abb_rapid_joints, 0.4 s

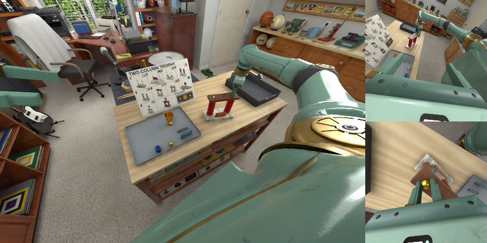R joints 69 74 -69 61 117 -100 -15, 424 -634 185, 1 1 -100, -52 86 0, 22. L joints 74 38 -42 101 -81 88 -55, 429 57 487, -17 -92 -37, -98 12 15, 110. Torso joints 404. Camera 109 -45 618, 53 -38 -76, -58 -82 0
T_ROB_R: MoveAbsJ [68.7,74.4,-68.7,60.8,117.2,-100.0,-14.9], vmax, fine, tool0;
T_ROB_R: g_MoveTo 22.1;
T_ROB_L: MoveAbsJ [74.4,37.6,-42.4,100.5,-81.1,87.6,-54.6], vmax, fine, tool0;
T_ROB_L: g_MoveTo 110.0;
Set_torso [404.4];

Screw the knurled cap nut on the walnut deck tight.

T_ROB_R: MoveAbsJ [70.3,74.6,-71.3,60.6,117.9,-99.0,32.2], vmax, fine, tool0;
T_ROB_R: g_MoveTo 16.2;
T_ROB_L: MoveAbsJ [74.4,37.6,-42.4,100.6,-81.1,87.6,-54.6], vmax, fine, tool0;
